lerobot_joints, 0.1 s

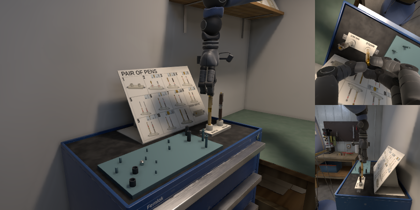R joints 118 54 -121 120 -76 10 50, 648 -344 162, 0 0 -100, -22 98 0, 0, tips 0 -12 159, 15 14 162, -15 1 156. Torso joints 821. Base. Camera 304 400 312, 62 -75 -23, -77 -63 -2
{"j1.pos": 118.4, "j2.pos": 54.1, "j3.pos": -120.6, "j4.pos": 120.1, "j5.pos": -76.1, "j6.pos": 10.3, "j7.pos": 50.1, "grip.pos": 0, "thumb_x.pos": 0.0, "thumb_y.pos": -12.5, "thumb_z.pos": 158.8, "index_x.pos": 15.2, "index_y.pos": 13.8, "index_z.pos": 161.6, "middle_x.pos": -15.2, "middle_y.pos": 0.8, "middle_z.pos": 155.7, "t1.pos": 820.8, "forward.pos": 0.0, "left.pos": 0.0, "turn_left.pos": 0.0}

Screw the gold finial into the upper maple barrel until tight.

{"j1.pos": 118.8, "j2.pos": 54.3, "j3.pos": -121.0, "j4.pos": 120.4, "j5.pos": -75.8, "j6.pos": 10.0, "j7.pos": 58.6, "grip.pos": 0, "thumb_x.pos": 0.0, "thumb_y.pos": 0.8, "thumb_z.pos": 149.7, "index_x.pos": 15.2, "index_y.pos": -3.3, "index_z.pos": 152.3, "middle_x.pos": -15.2, "middle_y.pos": -0.8, "middle_z.pos": 154.5, "t1.pos": 818.4, "forward.pos": 0.0, "left.pos": 0.0, "turn_left.pos": 0.0}
